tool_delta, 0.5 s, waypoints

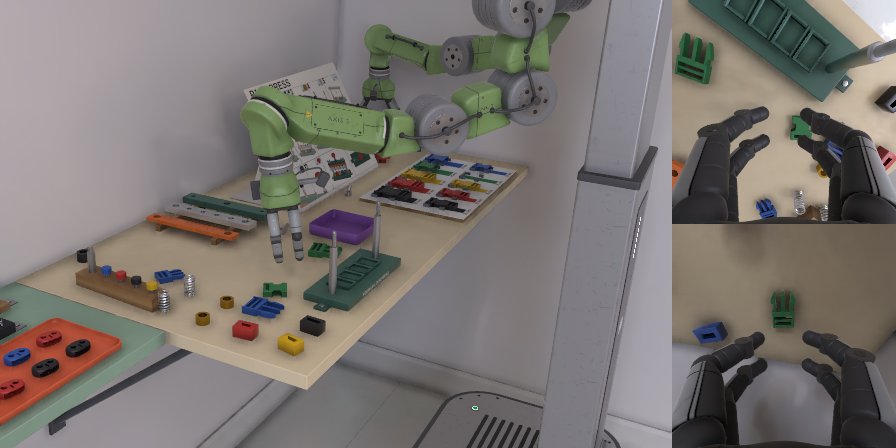R 143 594 2273, 3 99 15, -98 0 21, 41, tips 18 -29 147, 18 29 146, -18 29 146, -18 -29 147. L -65 583 1339, 14 99 2, 11 1 -99, 34, tips 18 25 147, 18 -25 147, -18 -25 147, -18 25 147. Base. Camera 657, 1 37 93, 100 -4 0

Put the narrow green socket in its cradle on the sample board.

R500500499500500500501t500499500i500501500m500501500r500500500 L491529509499501505501t500500500i500499500m500500500r500500500
